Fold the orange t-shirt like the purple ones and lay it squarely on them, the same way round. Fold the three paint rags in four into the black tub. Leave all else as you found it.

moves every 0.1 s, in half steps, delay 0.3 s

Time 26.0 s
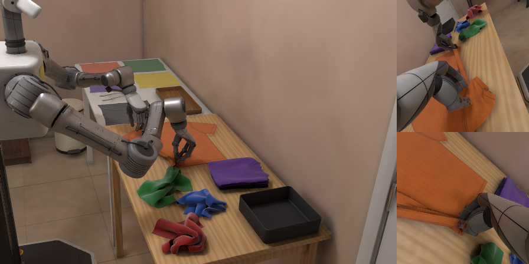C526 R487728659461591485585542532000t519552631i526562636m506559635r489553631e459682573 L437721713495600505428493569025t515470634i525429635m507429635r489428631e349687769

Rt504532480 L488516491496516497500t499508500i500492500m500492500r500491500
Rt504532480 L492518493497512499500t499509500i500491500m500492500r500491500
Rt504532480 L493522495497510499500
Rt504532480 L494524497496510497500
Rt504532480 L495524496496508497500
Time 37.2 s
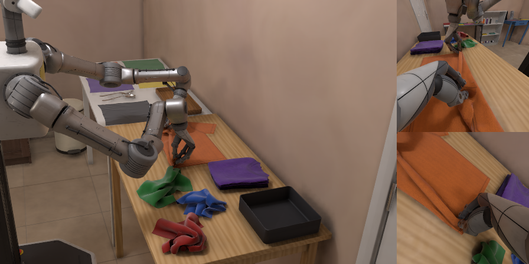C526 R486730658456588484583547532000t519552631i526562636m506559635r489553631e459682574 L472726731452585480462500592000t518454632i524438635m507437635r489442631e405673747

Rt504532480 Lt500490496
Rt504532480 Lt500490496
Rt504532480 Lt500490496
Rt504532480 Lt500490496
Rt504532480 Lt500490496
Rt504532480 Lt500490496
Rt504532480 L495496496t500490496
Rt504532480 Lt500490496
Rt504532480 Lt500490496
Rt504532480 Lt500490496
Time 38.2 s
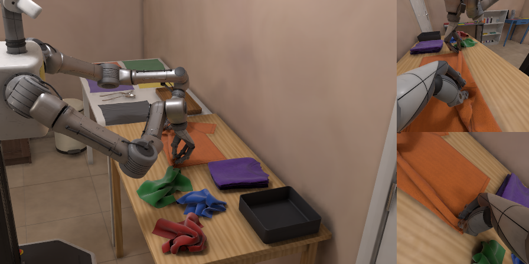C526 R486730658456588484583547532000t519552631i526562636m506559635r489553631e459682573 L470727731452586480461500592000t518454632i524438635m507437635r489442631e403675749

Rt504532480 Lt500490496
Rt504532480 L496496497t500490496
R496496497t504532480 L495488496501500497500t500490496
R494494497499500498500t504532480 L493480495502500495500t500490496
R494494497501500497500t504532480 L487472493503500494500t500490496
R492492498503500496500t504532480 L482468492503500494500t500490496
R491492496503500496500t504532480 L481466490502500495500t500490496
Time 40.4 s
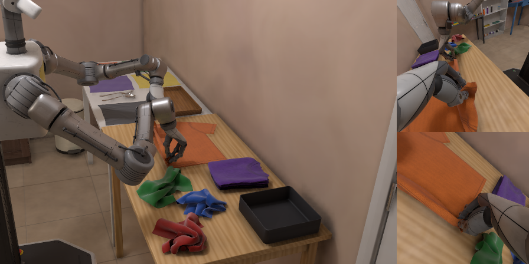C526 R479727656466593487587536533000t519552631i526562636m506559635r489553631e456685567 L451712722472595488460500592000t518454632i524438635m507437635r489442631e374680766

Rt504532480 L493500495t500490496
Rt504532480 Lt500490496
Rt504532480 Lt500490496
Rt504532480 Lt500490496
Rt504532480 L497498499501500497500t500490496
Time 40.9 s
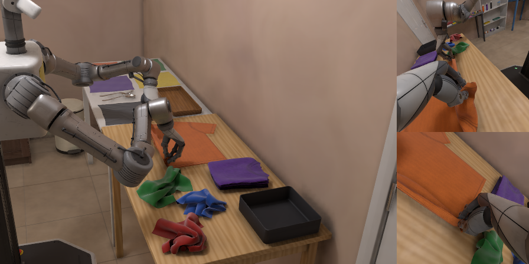C526 R478727655468594488588535533000t519552631i526562636m506559635r489553631e456686566 L447714720476596489460500591000t518454632i524438635m507438635r489442631e368682767

Rt504532480 Lt500490496
Rt504532480 L499498498500500500500t500490496
Rt504532480 Lt500490496
R498498496502500499500t504532480 L498498496t500490496
R495500496501500497500t504532480 L491504496502500499500t500490496
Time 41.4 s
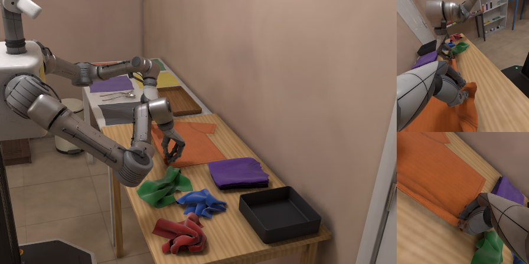C526 R478727655468594488588535533000t519552631i526562636m506559635r489553631e456686566 L447714720477597489460500591000t518454632i524438635m507438635r489442631e368682768

R490504494503500496500t504532480 L485510492503500496500t500490496
R485506494502500495500t504532480 L479514491t500490496
R485506494502500495500t504532480 L476518490503500496500t500490496
R487508493502500495500t504532480 L476518490502500495500t500490496
R487508493502500495500t504532480 L476518490t500490496
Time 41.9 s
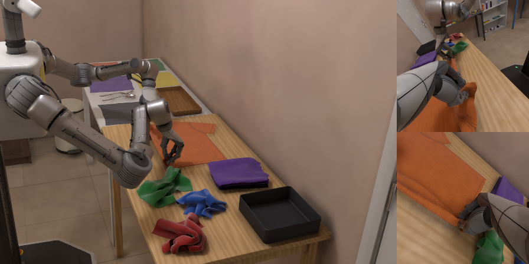C526 R477728655470595489588532534000t519552631i526562636m506559635r489553631e455687565 L445715719478597490460500591000t518454632i524438635m507438635r489442631e366682768

R488506495503500496500t504532480 L482512492501500497500t500490496
R494504497t504532480 L487508493t500490496
Rt504532480 L497502499t500490496
R502498499t504532480 L505498502499500503500t500490496
R504494500499500503500t504532480 L516494505498500505500t500490496
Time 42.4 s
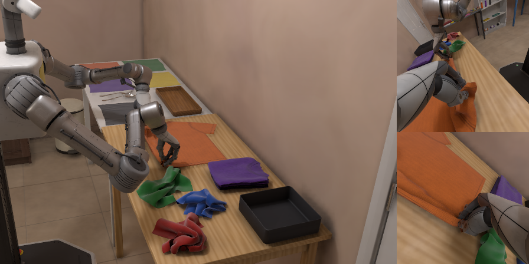C526 R474730654474596490590528534000t519552631i526562636m506559635r489553631e453690563 L440720717481598491460500591000t518454632i524438635m507438635r489442631e360685768

R507492501497500504500t504532480 L523490505498500508500t500490496
R511492503497500504500t504532480 L529488507496500509500t500490496
R511492503498500505500t504532480e512484509 L530490509494500510500t500490496
R511492503498500505500t504532480 L531492511495500512500t500490496
R513494502498500505500t504532480 L529494512497500511500t500490496
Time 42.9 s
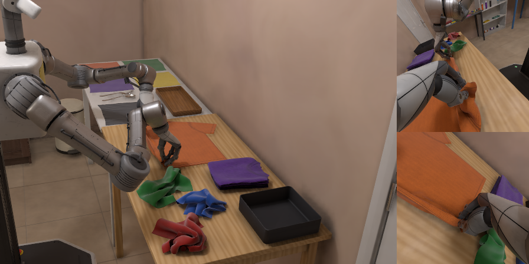C526 R475730654472595489589530534000t519552631i526562636m506559635r489553631e453689563 L444719719476597489460500592000t518454632i524438635m507438635r489442631e363685767

R511496503498500505500t504532480 L528496510498500508500t500490496
R510498501498500505500t504532480 L528498510498500508500t500490496
R510498501498500505500t504532480 L528500510498500508500t500490496
R511498503499500507500t504532480 L531502511498502508500t500490496
R511498503498500508500t504532480 L529504512498502508500t500490496
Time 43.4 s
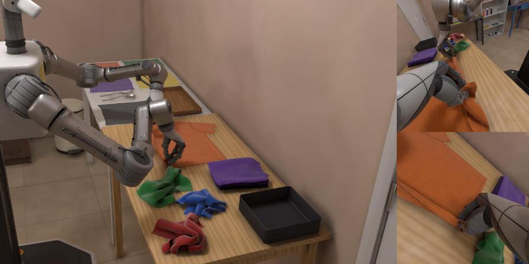C526 R478729656467593487587536533000t519552631i526562636m506559635r489553631e456686566 L452718722467593485460500592000t518454632i524438635m507438635r489442631e374682765

R511498503497500506500t504532480 L528506510498502508500t500490496
R511498503498500505500t504532480 L525506509498500508500t500490496
R510498501497500504500t504532480 L524506507498500505500t500490496
R507500501499500503500t504532480 L523508508499500503500t500490496
R507500501499500503500t504532480 L520510507499502503500t500490496
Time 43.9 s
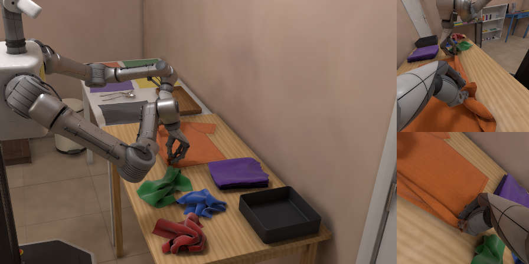C526 R481729657461591485585542532000t519552631i526562636m506559635r489553631e457684569 L460720725459589482461500592000t518454632i524438635m507438635r489442631e385679760

R507500501499500503500t504532480 L520510507500500504500t500490496
R507500501499500503500t504532480 L519512506500500504500t500490496
R505502502t504532480 L516514505499500503500t500490496
R504502500t504532480 L514514504t500490496
R502500499498500501500t504532480 L511510503500500500500t500490496
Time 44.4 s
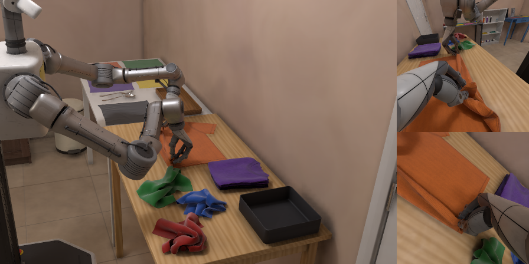C526 R484729658458589484583545532000t519552631i526562636m506559635r489553631e458683572 L466723728454587481461500592000t518454632i524438635m507438635r489442631e394677755

R500500500t504532480 L505506502501500502500t500490496
Rt504532480 Lt500490496
R499498498t504532480 L499498498t500490496
Rt504532480 Lt500490496
Rt504532480 Lt500490496
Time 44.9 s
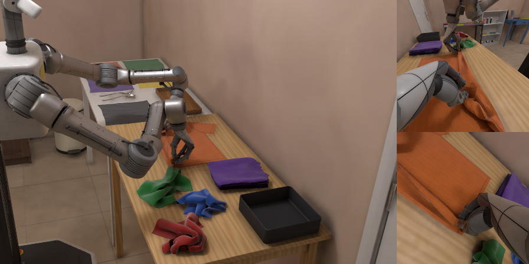C526 R485730658457588483583547531000t519552631i526562636m506559635r489553631e459682573 L469726729452586480461500592000t518454632i524438635m507438635r489442631e400676751

Rt504532480 Lt500490496
Rt504532480 Lt500490496
R499500498503500496500t502524487i495478490m500489495r500502500 L499498498501500497500t500490496
R502500499506500490500t500506497i497488495m500495498r500504500 L502500499t500490496
R503498501507500483500t498488503i499500499m500503500r500509500 L503500501501500497500t500494498i499506498m500503499r499498500
R504498500507500480500t498489503i499498499m500501500r500505500 L505500502502500495500t499502501i500502500m499500500r499495500
R504500500509500479500t497486503i499501499m500504500r500506500 L507502501502500492500t498512502i500495500m500495500r500490500
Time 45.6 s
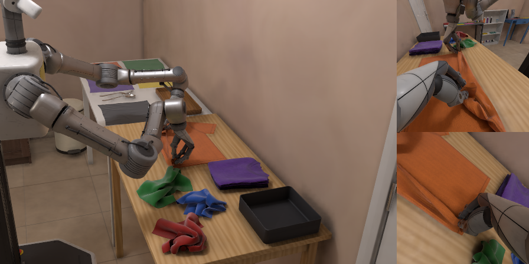C526 R485730658458589484583545532000t519552631i526562636m507559635r489554631e458683573 L469726729453586480461500592000t518454632i524438635m507438635r489442631e400676751

R507502501508500477500t499493501i500501499m500502500r500502500 L507502501504500491500t498509502i501498500m500498500r500495500
R508502502508500477500t499495500i500504500m500504500r500505500 L508502502504500491500t498510501i501495500m500496500r500495500
R509502504507500480500t500499500i500502500m500501500r500502500 L511502503506500490500t499503501i500498501m500499501r500498500
R509502504507500483500t500497500i500505501m500504500r500505500 L514502504505498488500t499504500i500495500m500495500r500495500
R511500503508500485500t500499500i500502500m500502500r500502500 L514502504506498485500t500501500i500499500m500499500r500499500
